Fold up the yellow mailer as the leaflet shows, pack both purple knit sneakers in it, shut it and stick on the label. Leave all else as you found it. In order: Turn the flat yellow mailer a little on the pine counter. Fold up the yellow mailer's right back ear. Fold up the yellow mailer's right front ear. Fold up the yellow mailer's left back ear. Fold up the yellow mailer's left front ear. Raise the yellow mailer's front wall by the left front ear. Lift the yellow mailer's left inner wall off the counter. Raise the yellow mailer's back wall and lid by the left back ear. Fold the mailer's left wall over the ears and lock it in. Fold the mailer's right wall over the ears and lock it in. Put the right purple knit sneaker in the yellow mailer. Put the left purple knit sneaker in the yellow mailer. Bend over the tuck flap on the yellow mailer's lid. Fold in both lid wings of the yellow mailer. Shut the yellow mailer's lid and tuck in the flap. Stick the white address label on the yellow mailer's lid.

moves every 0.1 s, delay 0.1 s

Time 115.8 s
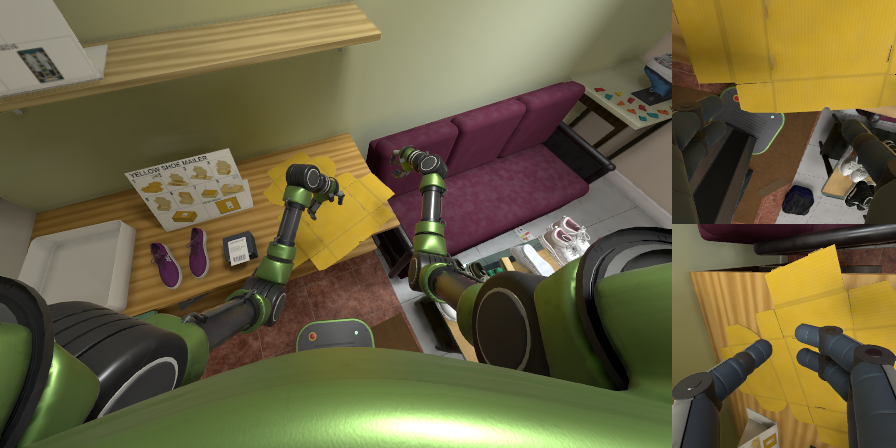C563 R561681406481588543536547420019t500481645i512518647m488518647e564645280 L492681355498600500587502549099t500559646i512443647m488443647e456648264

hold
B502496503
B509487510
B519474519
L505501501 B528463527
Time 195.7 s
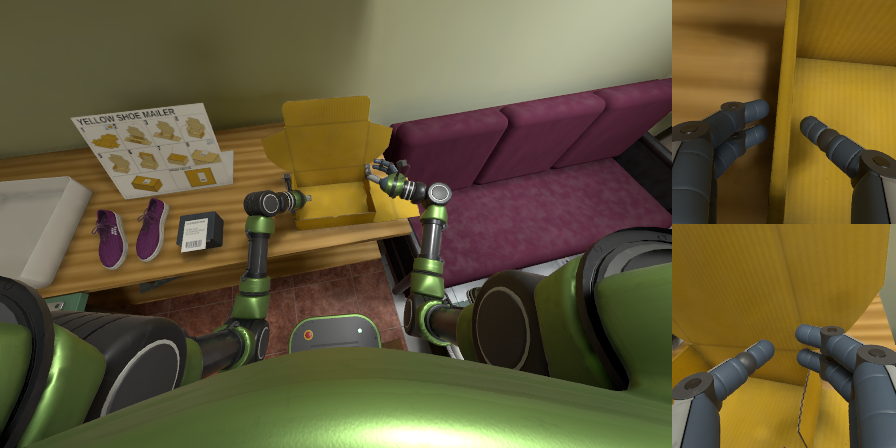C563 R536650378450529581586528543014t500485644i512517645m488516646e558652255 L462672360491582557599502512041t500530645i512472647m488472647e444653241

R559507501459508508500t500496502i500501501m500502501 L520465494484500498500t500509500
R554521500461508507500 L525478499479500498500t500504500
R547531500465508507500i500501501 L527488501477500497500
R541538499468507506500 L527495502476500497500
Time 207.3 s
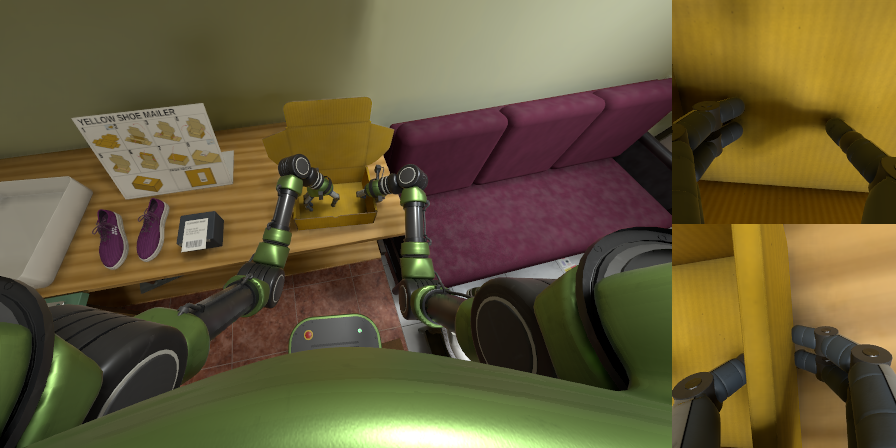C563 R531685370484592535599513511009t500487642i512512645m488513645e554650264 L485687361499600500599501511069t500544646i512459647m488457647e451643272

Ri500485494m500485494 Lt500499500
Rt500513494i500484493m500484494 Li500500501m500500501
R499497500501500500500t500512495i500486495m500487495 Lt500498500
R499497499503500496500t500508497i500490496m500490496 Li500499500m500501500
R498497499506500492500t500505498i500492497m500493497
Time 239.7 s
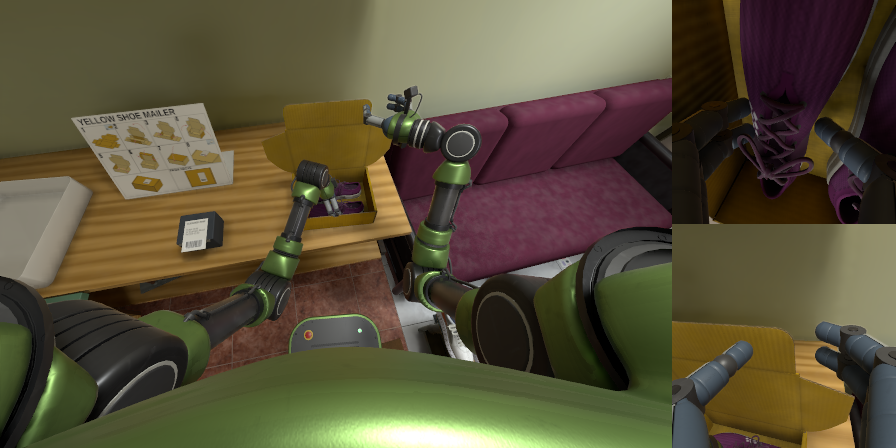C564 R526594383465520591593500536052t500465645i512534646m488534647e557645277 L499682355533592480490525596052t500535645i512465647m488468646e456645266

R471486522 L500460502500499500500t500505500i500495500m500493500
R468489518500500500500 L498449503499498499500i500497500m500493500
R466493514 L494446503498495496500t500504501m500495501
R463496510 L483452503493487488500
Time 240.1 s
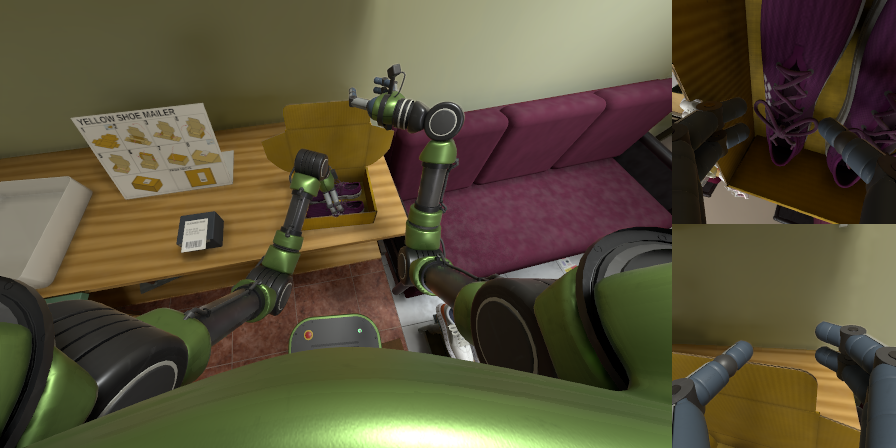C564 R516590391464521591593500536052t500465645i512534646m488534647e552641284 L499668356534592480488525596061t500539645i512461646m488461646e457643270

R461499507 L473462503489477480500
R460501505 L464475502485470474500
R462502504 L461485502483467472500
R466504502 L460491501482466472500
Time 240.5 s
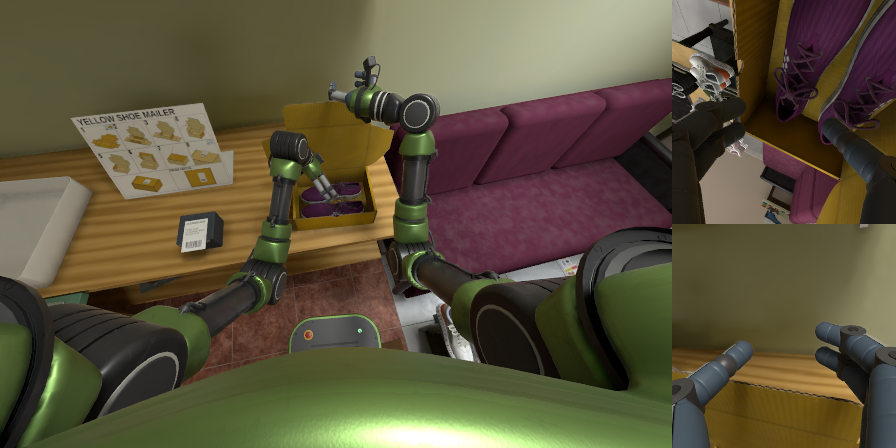C564 R503589394464521591593500536052t500465645i512534646m488534647e546640286 L491655357559579482471541586064t500541646i512461646m488460647e449643272

R472507500 L461492501481466472500
R482516498 L462492500480466472500
R492523497 L462493500479467472500
R498522496 L462493500479467472500
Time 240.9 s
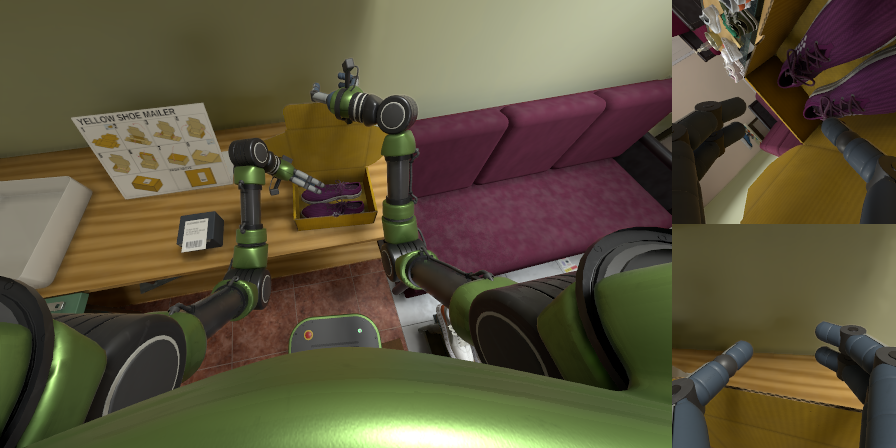C564 R494592395464521591593500536052t500465645i512534646m488534647e544641284 L479651359586551497460570559064t500541646i512461646m488460647e441646266

R501515491 L463493500478468472500
R503509472 L464492500478468472500
R506508453 L464492500477469472500
R507514443 L464492499476470472500
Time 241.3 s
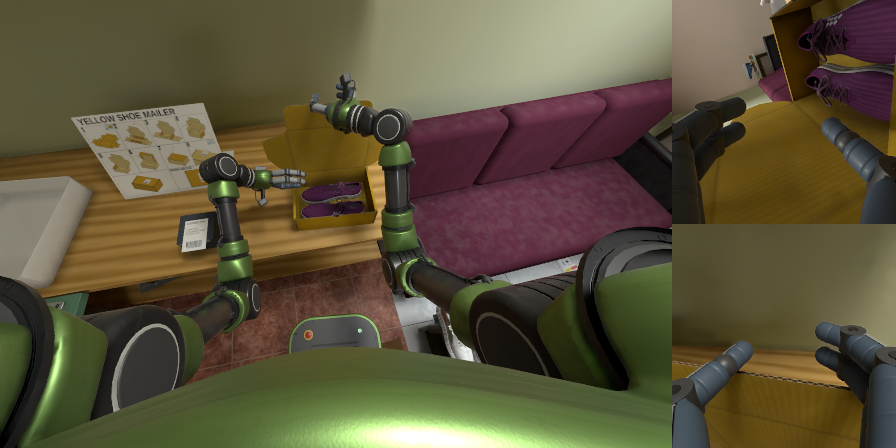C564 R495597390464520591593500536052t500465645i512534646m488534647e545644277 L466648360595523523472593523064t500541646i512461646m488460647e436648259

R507521445 L464491500475471472500
R506532453 L464491501474471472500
R505541461 L464491501473472472500
R504548469499499501500 L464491501472473471500
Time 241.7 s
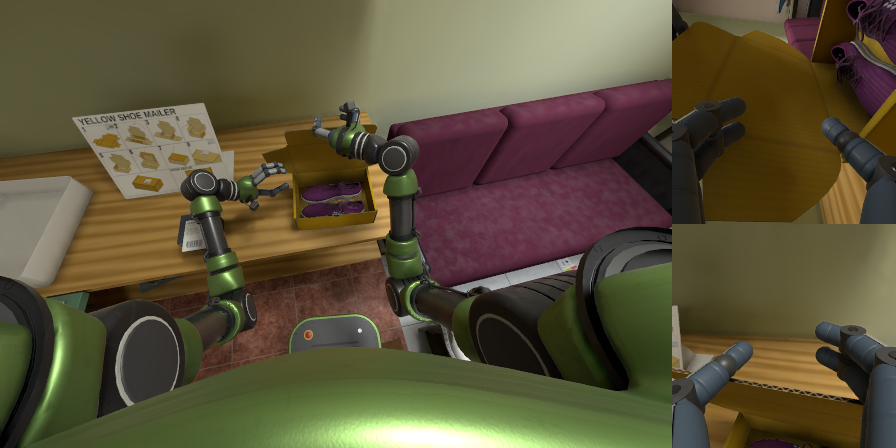C563 R497603373465520591593499536053t500465645i512534646m488535647e548651261 L453644362586504551502599489064t500541646i512461646m488460647e434650253

R504553478 L464491502472474470500
R504551486 L464491503471476470500
R503546491 L463490502471477470500
R501542497 L463488500471479469500
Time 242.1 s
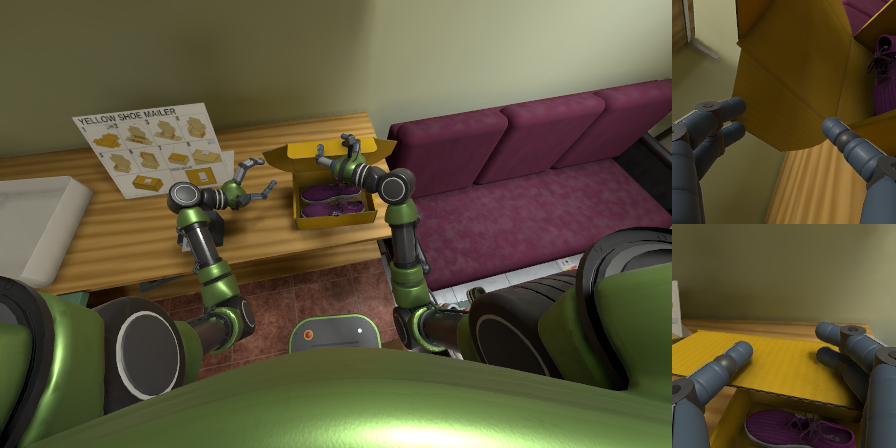C563 R498617365465521591593499536052t500465645i512534646m488533646e552653245 L440641363566499575542583464064t500541646i512461646m488460647e433651250

R500541502 L462489501470480468500
R503527497m500503502 L461489504469481467500
R509509485m500504502 L460489505469483467500
R514493471 L460487503469485467500
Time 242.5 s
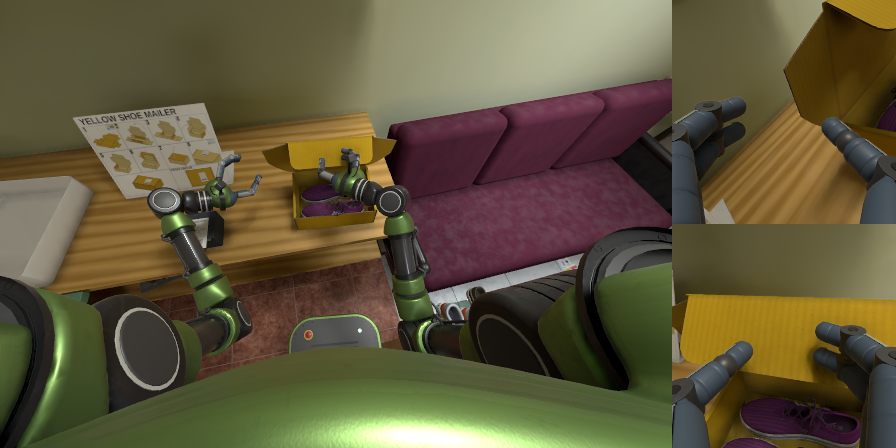C563 R499628364464521591593499537052t500465645i512534646m488533646e554654239 L426637364547507588577545455064t500541646i512461646m488460647e430650250

R515487465m500503501 L462486500471487468500
R511489473 L473490498480491477500
Rm500503500
R502500496 L497500500497498496500
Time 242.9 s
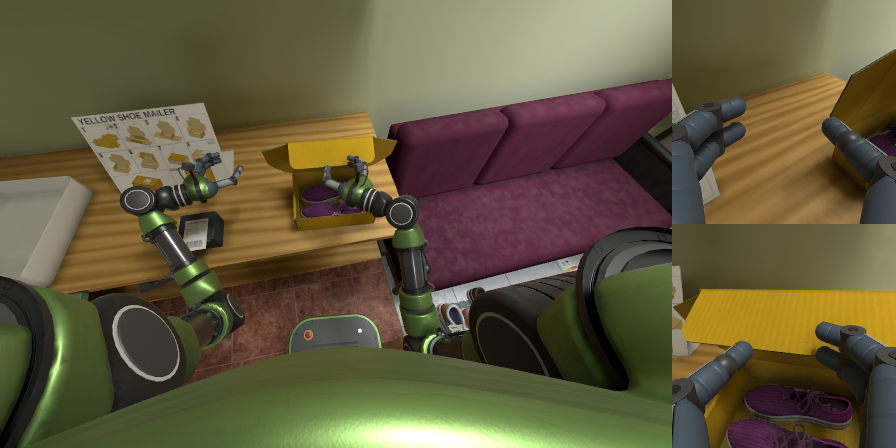C563 R503624354464521591593500537053t500465645i512534646m488535647e555653231 L414633365539520590591503459064t500541646i512461646m488460647e426649253

hold
Rm500502500
hold
R501501498 B499499500
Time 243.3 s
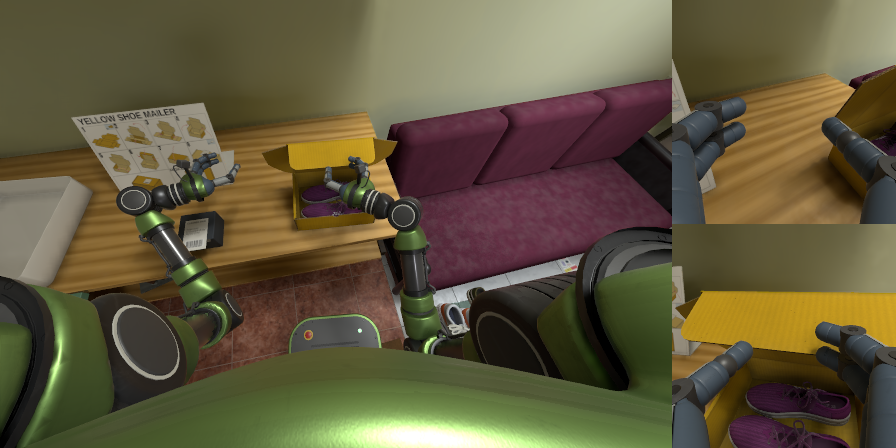C564 R503624354464521591593500537053t500465645i512534646m488535647e555653231 L414633365539521590592501460064t500541646i512461646m488460647e426649253

L500500498 B494493500
B486482500
Rm500501500 B481475500
Rm500499499 B482477500
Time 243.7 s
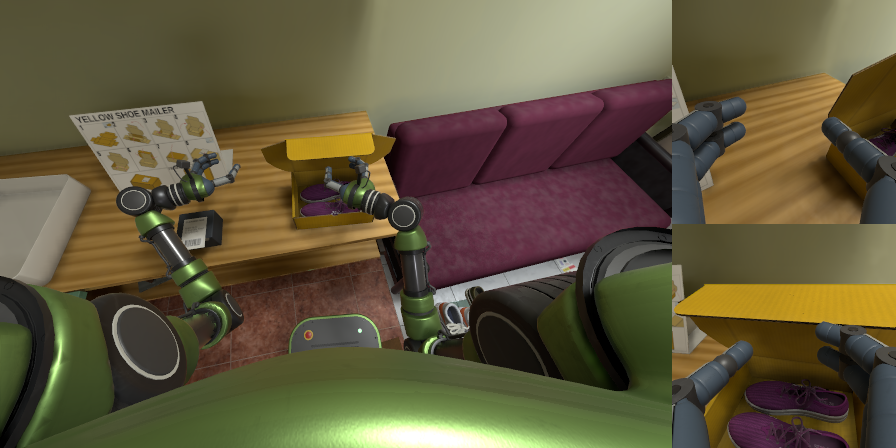C564 R504624353464521591593500537053t500465645i512534646m488536647e559653228 L415634364539521590592500460064t500541646i512461646m488460647e430649250

B490488500
Rm500499500
hold
hold
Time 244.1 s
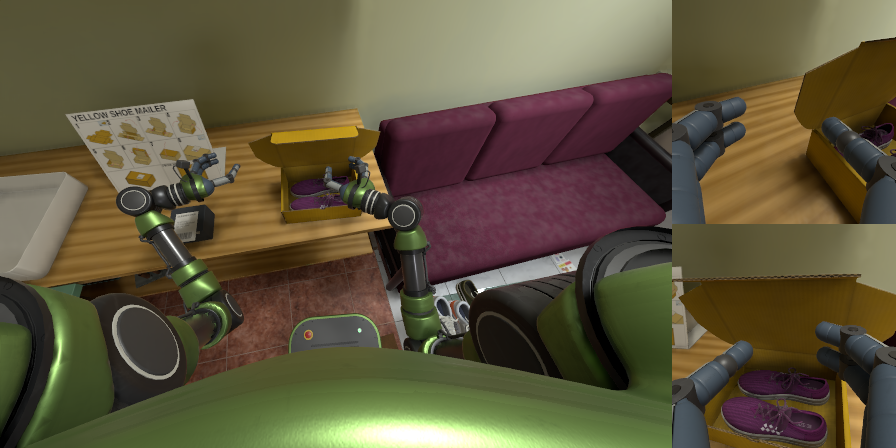C563 R502624355464521591593500537053t500465645i512534646m488535646e553653233 L413632366539521590592501460064t500541646i512461646m488460647e423649255

hold
hold
hold
hold
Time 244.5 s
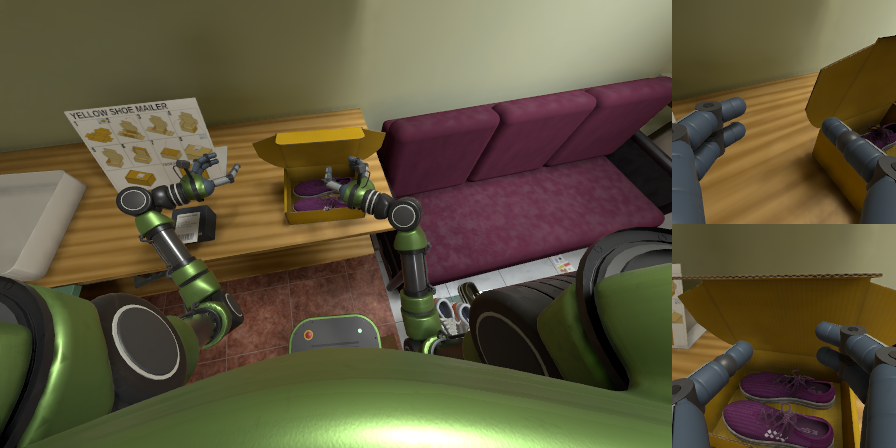C564 R503624354464521591593500537053t500465645i512534646m488535647e555653231 L414633365539521590592501460064t500541646i512461646m488460647e426649253

hold
hold
hold
hold
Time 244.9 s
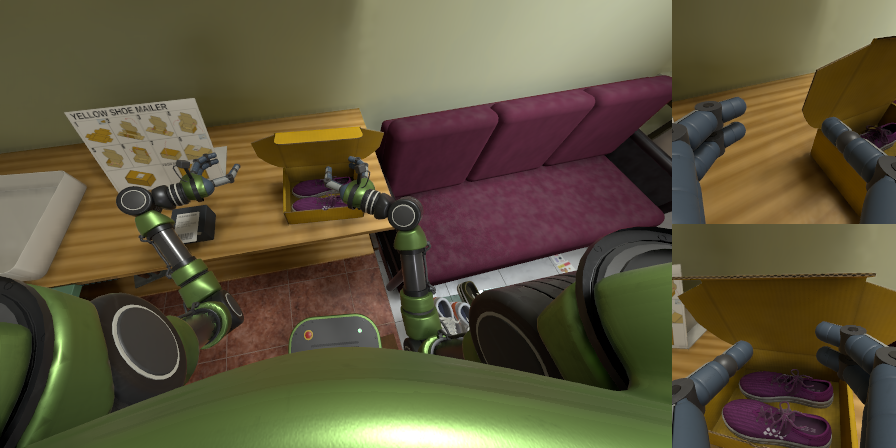C564 R503624354464521591593500537053t500465645i512534646m488535647e555653231 L414633365539521590592501460064t500541646i512461646m488460647e426649253

hold
R525502509500497500500 L501500515t500495500i500505500m500505500
R548504521500494500500 L501500532
R567505531500492500500 L506500539m500505500
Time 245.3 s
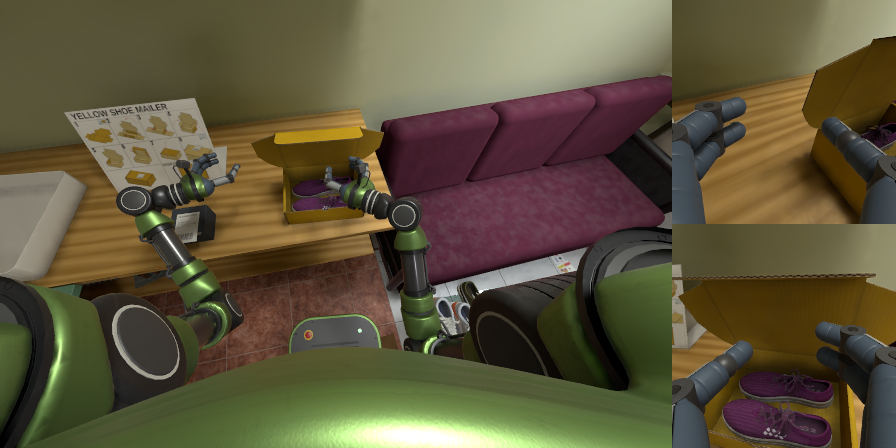C563 R506624356462521590592500539053t500465645i512534646m488535647e554653234 L414633368539520590592501460059t500539646i512463647m488462647e424648256

R572506533500491500500 L513501532499500500500t500495499i500504499m500504499
R573506532500491500500 L521500520t500499500i500501500m500501500
R573505531500491500500 L523499510500500500500
R572505531500491500500 L518499503
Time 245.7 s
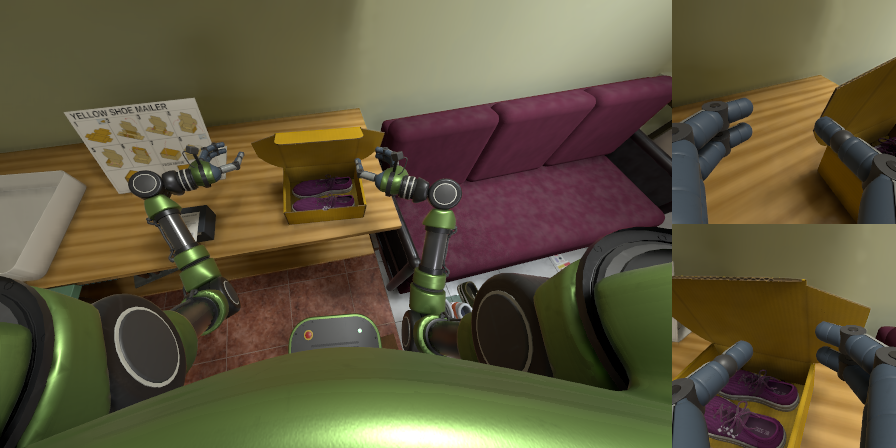C564 R527626365454521586588500547053t500465645i512534646m488535647e555653245 L417633377539521590592500460051t500535645i512467646m488466646e424646260

R570506533500491500500
R562510541500492500500 Lm500501500
R550513547500494500500
R526514548
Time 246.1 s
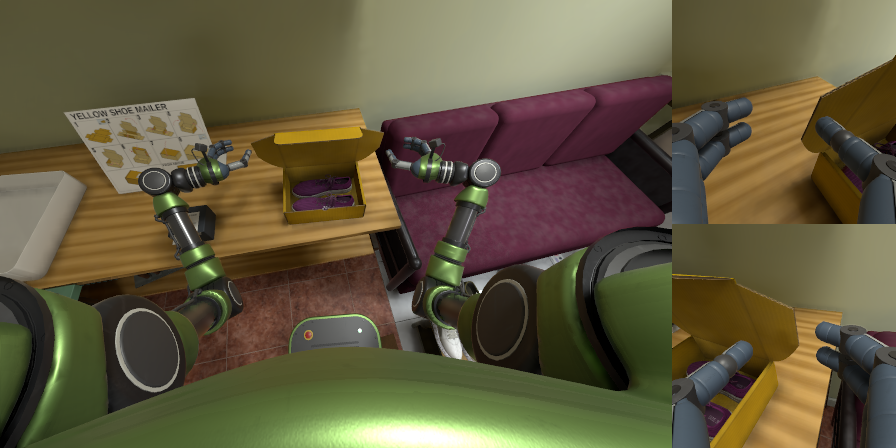C564 R553629379443520580582500558053t500465645i512534646m488535647e568647269 L422633379539521590592501460053t500536646i512466646m488465647e425646261

R503514542
R483510528
R475505513
R480502503
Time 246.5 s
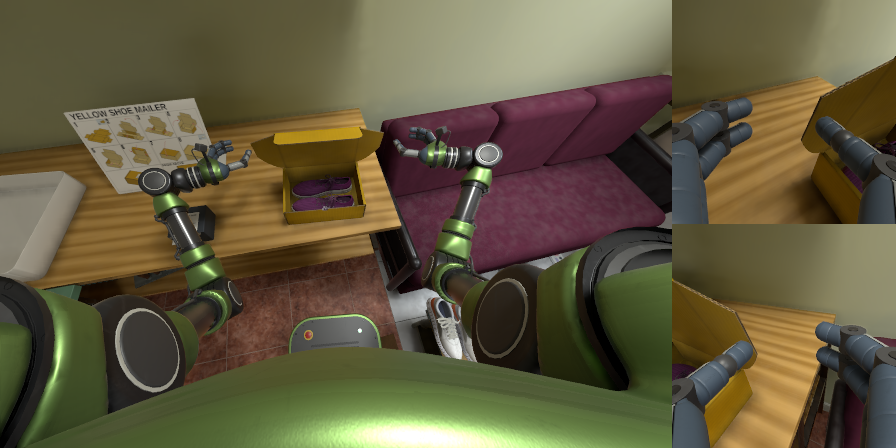C564 R554633393442520579580500560053t500465645i512534646m488535647e569643277 L422633379539521590592501460053t500536646i512466646m488466647e425646260

hold
hold
hold
hold
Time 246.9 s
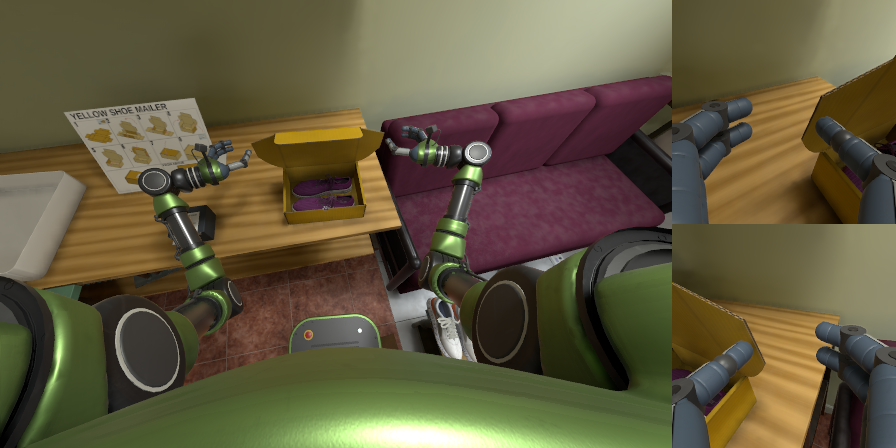C564 R550633393442521579581500559053t500465645i512534646m488535647e568644277 L422633379539521590592500460053t500536646i512466646m488466647e425646260

R480499501499496499500t500505500i500495500m500495500 L517500506498504500500t500495500i500505500m500505500
R462499502498493498500 L534500513497507501500
R453499501497493498500i500495500m500495500 L543500513497507501500t500495500i500505500m500505500
R460501498t500504500i500495500m500495500 L538500508t500495500i500505500m500505500
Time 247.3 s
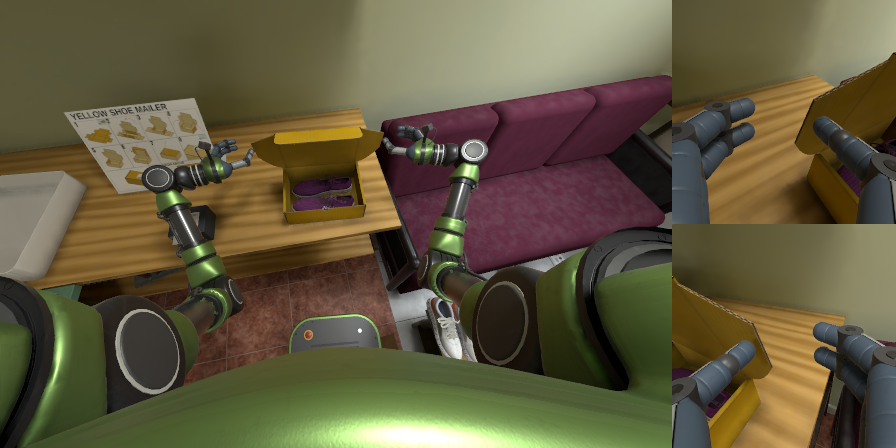C564 R545633394440522577579500562046t500468645i512531646m488532647e567643279 L426633381542523588590500457047t500532646i512469647m488469647e426646263

R473500496t500504500i500495500m500495500 L527500502t500495500i500505500m500506500
R483499495t500504500i500495500m500495500 L517499499t500495500i500505500m500505500
R492499496t500504500i500495500m500495500 L509499498t500495500i500505500m500505500
Rt500504500i500495500m500495500 Lt500495500i500505500m500505500
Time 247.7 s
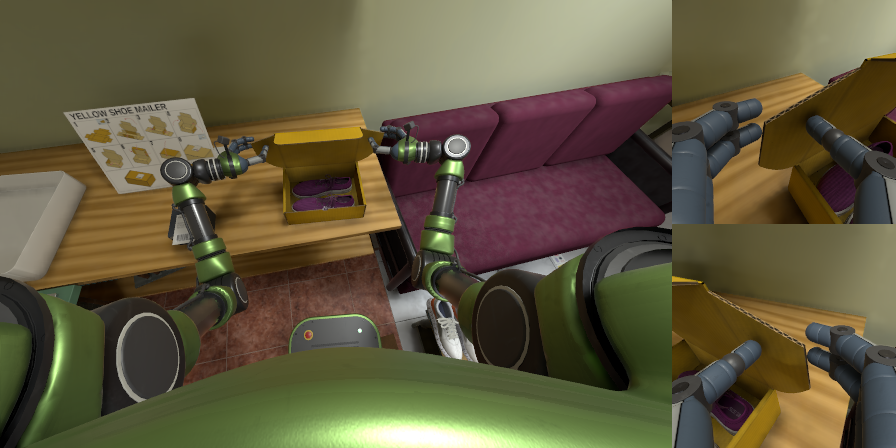C564 R534633393437524574576500564036t500473645i512525646m488526647e563644278 L437633383545524586589500454035t500527646i512474646m488475647e429646263

R500501498t500504500i500495500m500495500 L500501499t500494500i500505500m500506500
R501501498t500504500i500495500m500495500 Lt500494500i500505500m500506500
R502501496t500504500i500495500m500495500 L499501497t500499500i500505500m500501500
R501501494t500504500i500495500m500500499 L500501495i500505500
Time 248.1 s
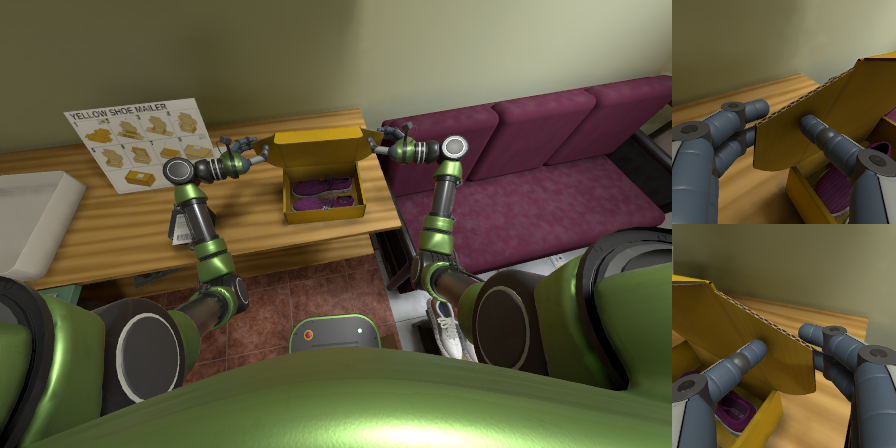C564 R533633393437524574576500565025t500478645i512519646m488521647e563644278 L438633383545524586589500453023t500521646i512481647m488480647e429646263

R501501492t500504500i500495500m500501499 L501501492i500505500
R500501490t500504500i500495500m500501500 L501501491i500505500
R500502489t500504500i500495500 L502502489i500505500
R499502488t500499500i500495500 L503502488i500505500
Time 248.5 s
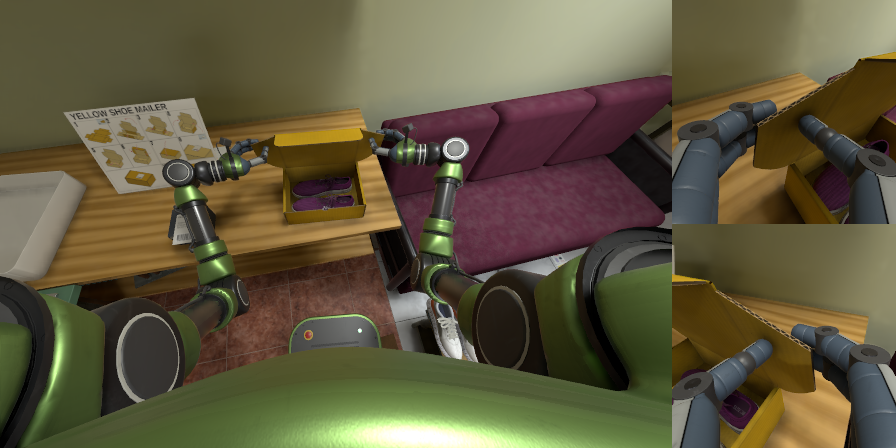C564 R533633391437524574576500565018t500482645i512513647m488522647e563645276 L438633381545524586589500454021t500521646i512487647m488479647e430647261

R498503486500503500500i500495500 L506503486500497500500i500505500
R495503483500506500500i500495500 L508503485500494500500t500501500i500505500
R491504479500511500500i500495500 L513504482500489500500i500505500
R487503477501514500500t500502499i500498499m500496499 L518503481500486500500t500495499i500502499m500504499
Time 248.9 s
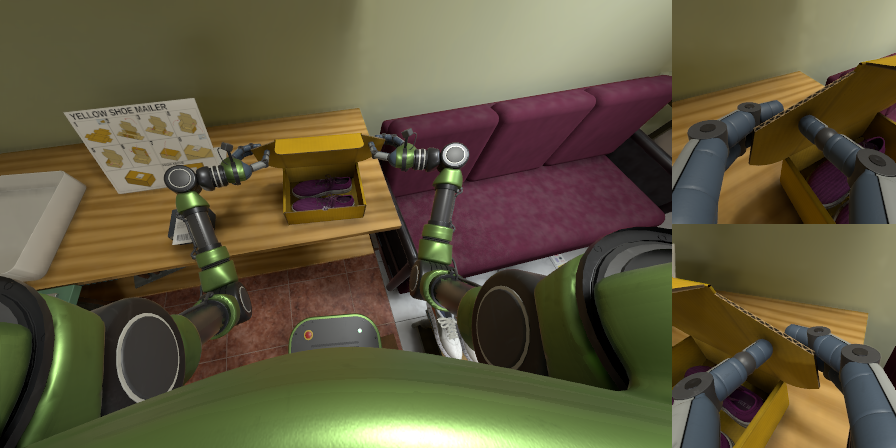C564 R532634387441524577579500561017t500481645i512508647m488522647e561648269 L440634377541524588590500457019t500521646i512492647m488479647e433649254

R482503476501517500500t500509497i500494497m500492498 L523503481500484500500t500487495i500507496m500510496
R478503478500517500500t500514495i500490495m500487496 L526503484500483500500t500480492i500512494m500517494
R474503482500519501500t500517493i500488494m500483494 L529502488500481499500t500483492i500513493m500519493
R472502486500519501500i500488494m500485495 L531502492501480499500t500489496i500513494m500517495
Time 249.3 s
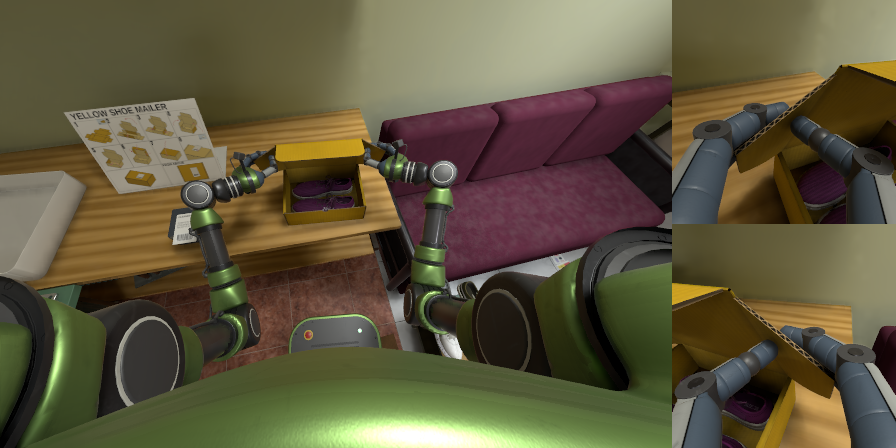C564 R527635380456525587589500545003t500491642i512504645m488517646e555652254 L447635372524525594597500475002t500509641i512496645m488484645e440653241

R472502490501519501500t500508497i500483492m500486495 L530501496502481499500i500516492m500515495
R474503491503517501500i500479489m500489496 L528503497503483500500t500496499i500519490
R481509486506513501500i500476488m500494498 L523509490506487500500t500497499i500521488m500512495
R489518478509509502500t500509496i500478490m500499500 L517517481509491500500i500523488m500509497
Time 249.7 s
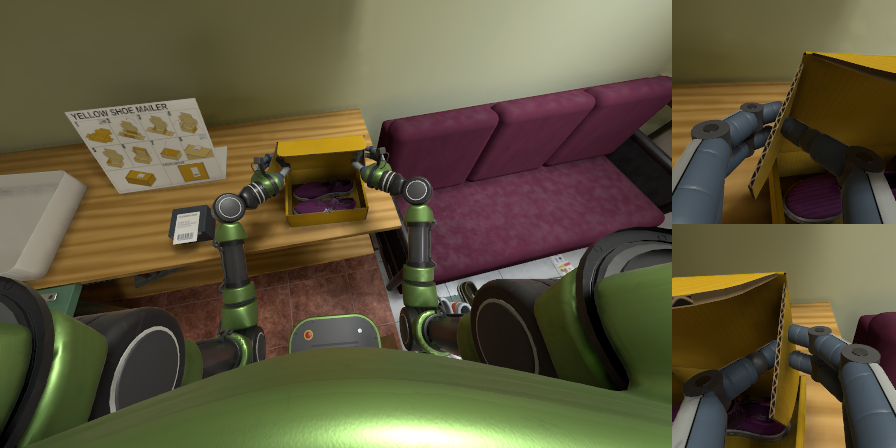C563 R519635378477522595597500523000t500493642i512511647m488508643e553653243 L455635371502523597600500498000t500507641i512493646m488491644e443654231

R496529470511504502500 L510528472512496500500t500493497m500503499
R500537466513501502500 L505537468513499500500t500491496i500521490m500500501
R502544468512499502500i500476489 L503544469513500501500
R502546474511499502500i500475488m500499500 L501545474511501501500i500523487
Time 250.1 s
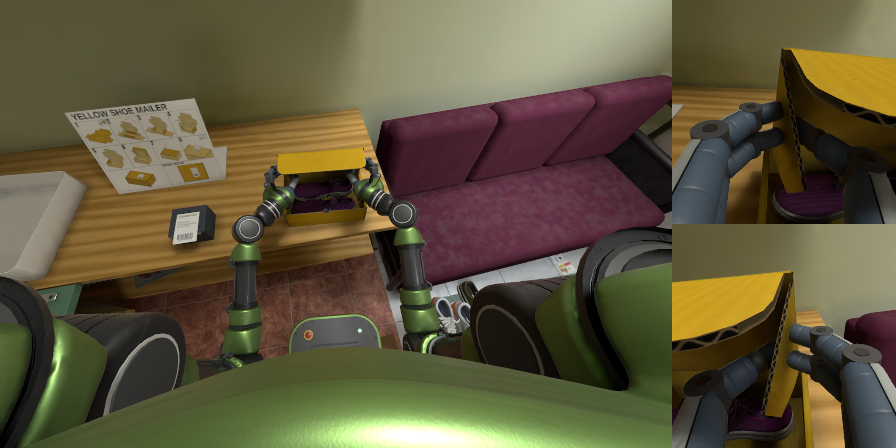C563 R519643369483508598599501517000t500493642i512511647m488509644e554653227 L457643363496508600600499504000t500510643i512493646m488493643e443652216

R502535484507499501500i500473486 L501534484507501501500t500492496i500522488m500505497
Ri500472485
Lt500491496i500522489m500505497
Ri500474486 Lm500503498
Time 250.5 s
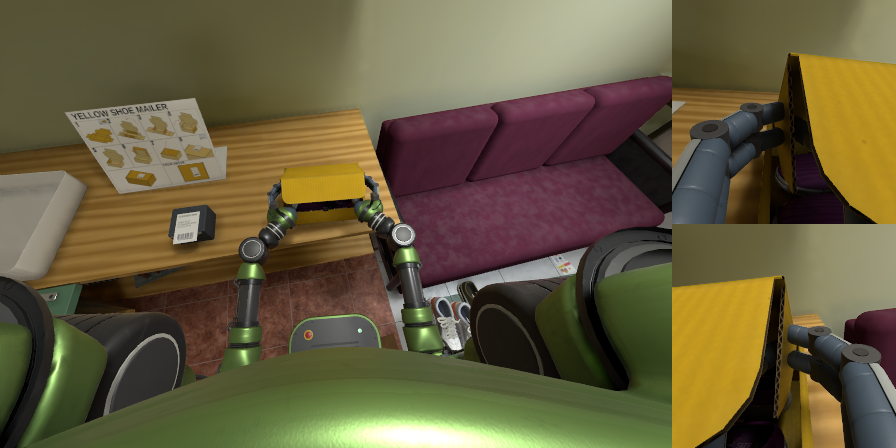C563 R520652363483499599599501517000t500493642i512509646m488509644e555652221 L457652357496500600600499504000t500510643i512494645m488495642e444651210

hold
Rt500507496i500480490m500499500
Rt500502499i500493497m500499500
Rt500499500i500501500m500501500 Li500522488
Rt500498500i500502500m500502500 Lt500491496
Rt500496500i500502500m500503500
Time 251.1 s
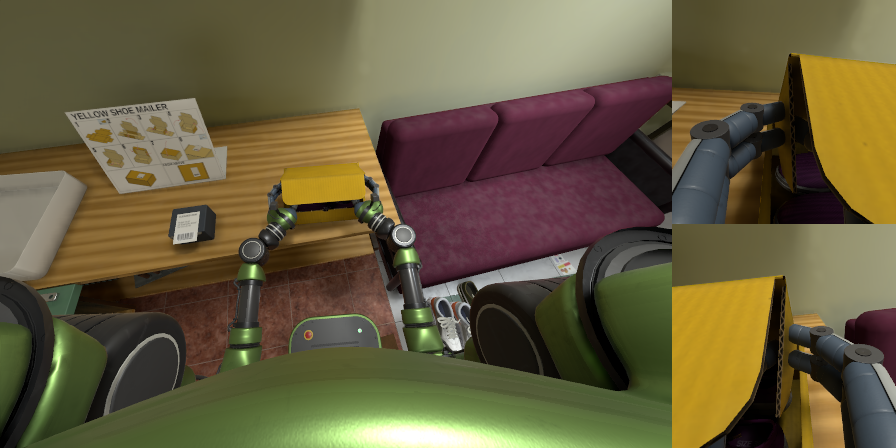C563 R520652363483500598598501517003t500492642i512513647m488511645e555652221 L457652357496500600600499504000t500510643i512495645m488495642e444651210

Rt500495500i500501499m500504499 Lm500503499
Rt500486502i500512499m500514501
Rt500477503i500522498m500526501
Rt500472502i500527498m500534500
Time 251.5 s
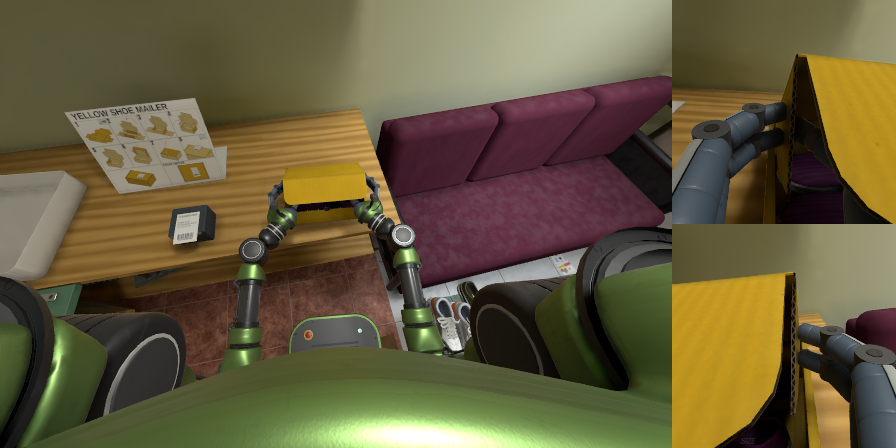C563 R520653363482500598598500518031t500478644i512526647m488526646e555652221 L457652357496500600600499504000t500511643i512496644m488495642e444651210

Rt500477501i500526498m500530499 Lt500489496i500521489m500505498
Ri500512500m500510500
Ri500502501m500498501
R500501497
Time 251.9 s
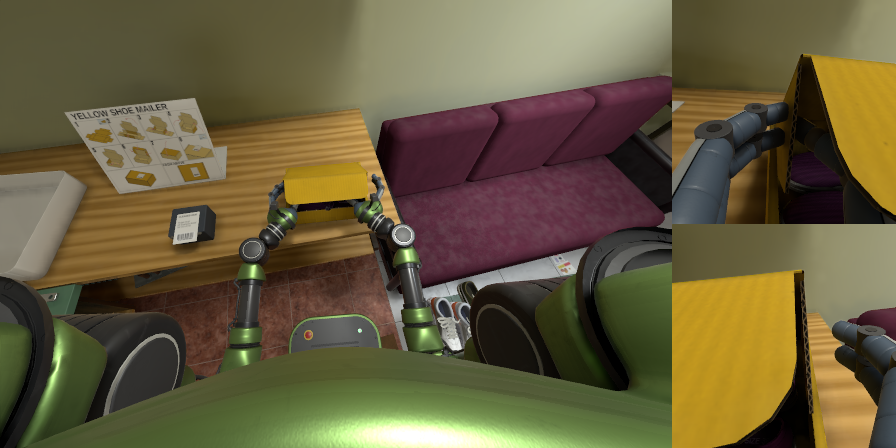C563 R520653363482500598598500518075t500456645i512547646m488548646e555652221 L457652357496500600600499504000t500511644i512497645m488495642e444651210

R501501489498501500500
R502500479495501499500
R504500471493502499500
R507499469492503498500
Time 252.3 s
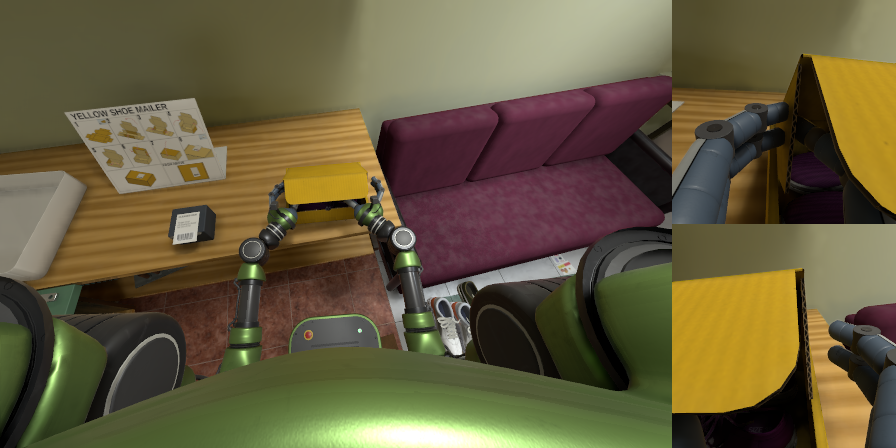C563 R520653358483505598599500517073t500455645i512545646m488545647e556651216 L457652357496500600600499504000t500511644i512497645m488495642e444651210

R519498474488508498500
R533495483484513498500 Li500521487
R547492497482517500500
R553488509483517500500
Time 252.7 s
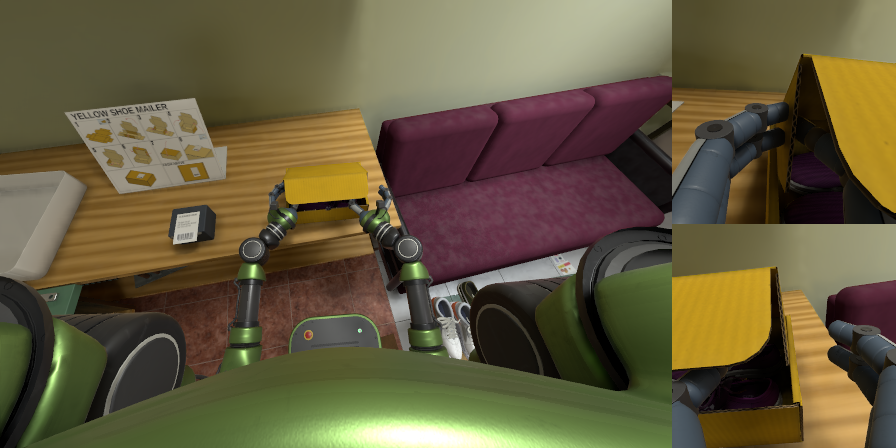C563 R527652352493519598600500507073t500455645i512545646m488545647e556649209 L457652357496500600600499504000t500511644i512497645m488495642e444651210

R546479516486508500500
R534469517488497499500
R518462514490485499500
R504459509493477499500 Lt500488495i500522487m500505498
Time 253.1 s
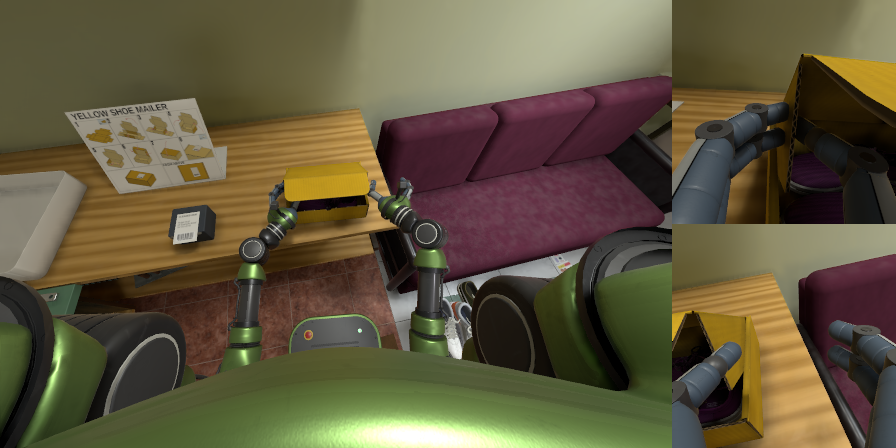C563 R542644357499535594600500501073t500455645i512545646m488545647e552651216 L457652357497500600600499503000t500511644i512497645m488495642e444651210

R486465503495472498500
R471473499498470496500
R455483496500470494500
R446489494501470493500
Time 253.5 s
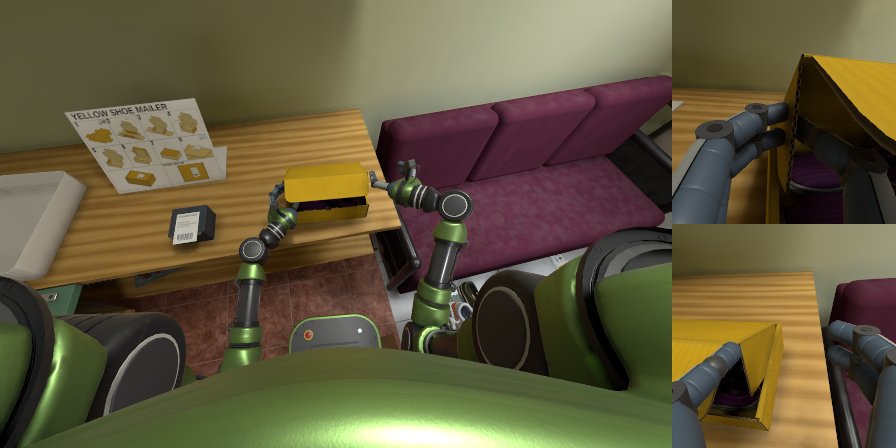C563 R536633358472540587595498532073t500455645i512545646m488545647e553654236 L457652357497500600600499503000t500511644i512497645m488496642e444651210

R441493493502470493500
R440495493502471494500
R443500494502474494500
R449507494501478495500
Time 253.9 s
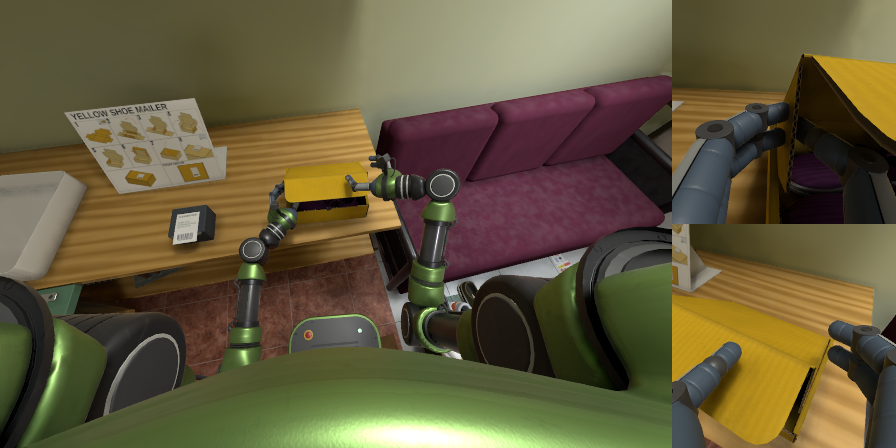C563 R513630356445542572576489564073t500455645i512545646m488545647e554653251 L457652357496500600600499504000t500511644i512497645m488496642e444651210

R460519494501485497500
R471526495 Li500523486
R484523496
hold
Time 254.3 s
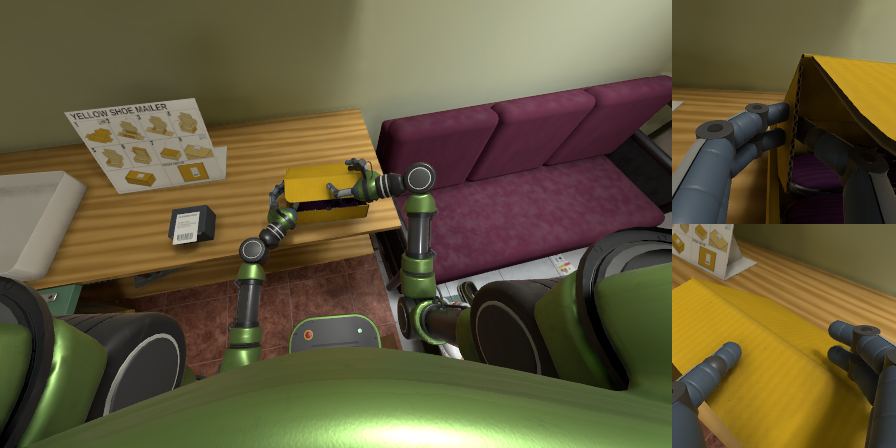C563 R502636354437543565566486574073t500455645i512545646m488545647e553652253 L457652357497500600600499503000t500512644i512498645m488496642e444651210

hold
Rm500499500
hold
Lt500491497i500518490m500503499
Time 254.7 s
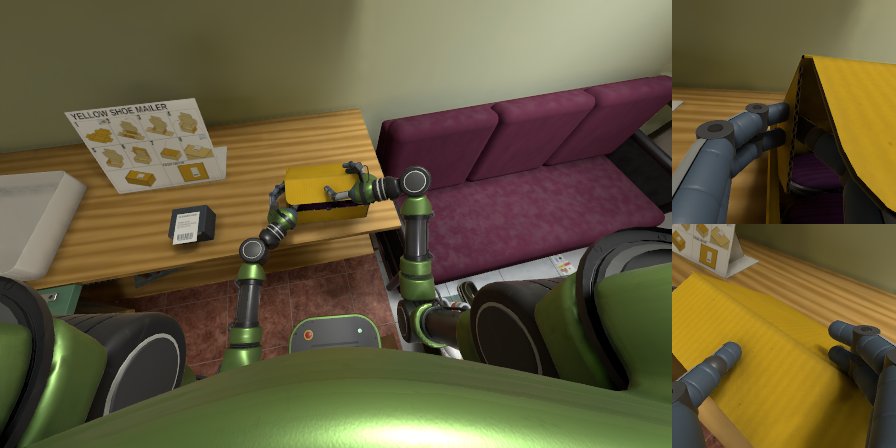C563 R501637354437543565566486574073t500455645i512545646m488545647e553653252 L457653357497500600600499503000t500512644i512498645m488496643e444651210

Rm500498500 Lt500497499i500506497m500501500
Rt500499500 Lt500501500i500499500m500499500
Lt500502500i500498500m500498500
Lt500503500i500497500m500497500
Rm500498500 Lt500504500i500496500m500496500
Lt500508501i500485501m500490502
Rm500498500 Lt500506501m500489503
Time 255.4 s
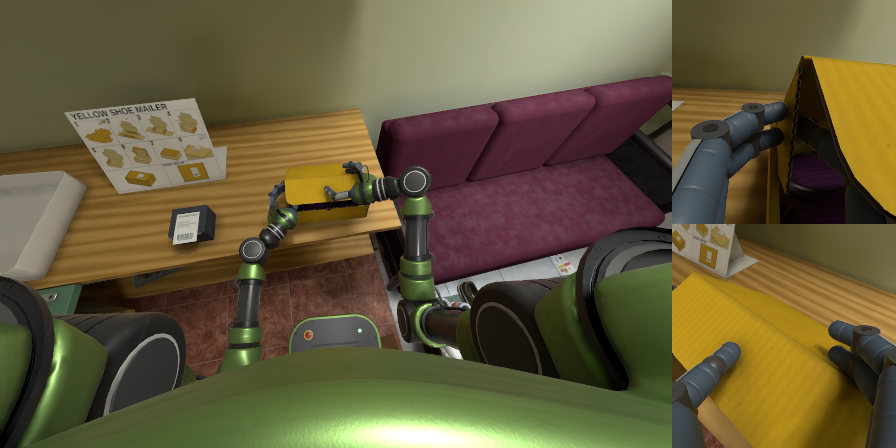C563 R501638354437543565566486574074t500454645i512545646m488545647e553653252 L457653357497500600600500503007t500517644i512493645m488492643e444651210

Li500489501m500490503
R500501499m500497500 Lm500493502
L500501497t500501500
L501501488498499500500
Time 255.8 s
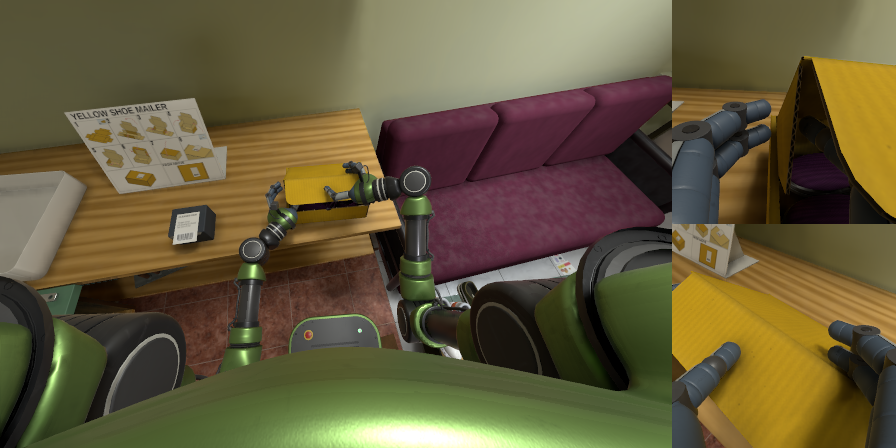C563 R501638354437543565566486574073t500454645i512545646m488544646e553653252 L457652357497500600600500503024t500521645i512480646m488481646e444651210

Rm500498500 L502501479496499500500i500499500
Rt500501500 L504500471494498500500
L502500470493498500500
L494499472490495499500
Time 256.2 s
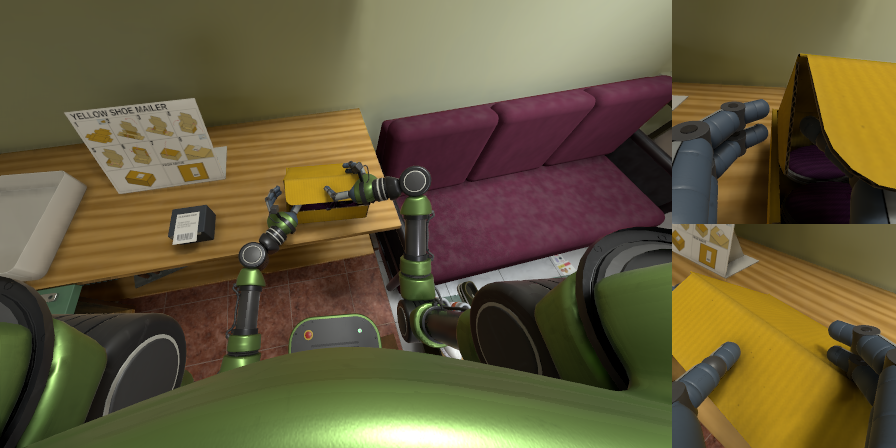C563 R501638354437543565566486574073t500454645i512545646m488544646e553653252 L458652350495505600600500505026t500522645i512479646m488480646e443649202

R501501499500500499500 L482498477488491499500
R503503502502497495500 L469495484486487498500
R505506505505494490500 L459493492486484498500
R506509507507494485500 L451490500486483497500
